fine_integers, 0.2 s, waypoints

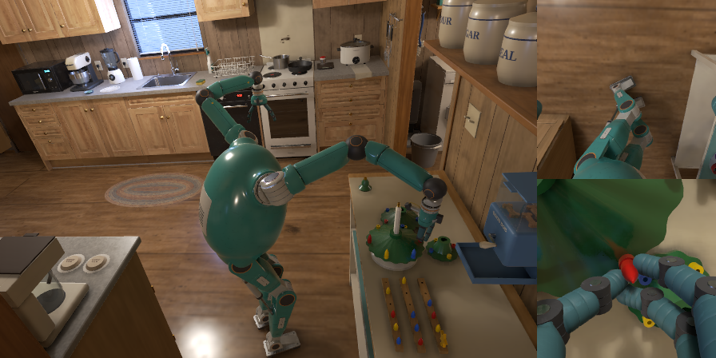R 511 -493 97, 4 11 -99, 87 49 9, 0, tips 0 -8 144, 12 13 147, -12 -1 143. L 236 525 270, 0 0 -100, 89 -46 0, 126, tips 0 75 145, 12 -74 147, -12 -74 147. Base. Camera -233 -1244 1000, 21 82 -53, 94 -32 -12
51116,-49310,9718,-15611,-26963,-1874,0,0,-759,14389,1152,1284,14684,-1152,-120,14291,23614,52543,26957,-26791,-16383,22,12610,0,7514,14545,1151,-7403,14656,-1152,-7404,14655,0,0,0

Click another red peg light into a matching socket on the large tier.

51112,-49309,8518,-15611,-26918,-1851,0,0,1384,13142,1151,-996,13657,-1152,-1154,13751,23720,52464,26969,-26780,-16376,30,12610,0,7514,14544,1152,-7403,14656,-1152,-7404,14655,2,2,0
